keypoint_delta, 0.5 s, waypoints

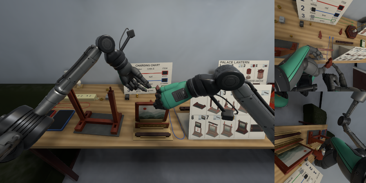R 99 273 309, -21 65 73, -88 21 -43, 26, tips 15 18 125, 15 73 125, 6 45 63, -10 43 56, -22 42 51. L 41 229 350, 77 53 -36, 15 -69 -71, 33, tips 15 -23 124, 24 -71 125, 6 -70 125, -10 -40 66, -22 -39 59. Base. Head 0 30. Camera 1334, 0 59 81, 100 0 0

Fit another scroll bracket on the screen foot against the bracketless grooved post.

R500499499487501496513495508t501518497i502484496m500500500r501500500l500500500 L525520495499507507501493493t500495500i500504500m501505500r500500500l500500499 B500500500
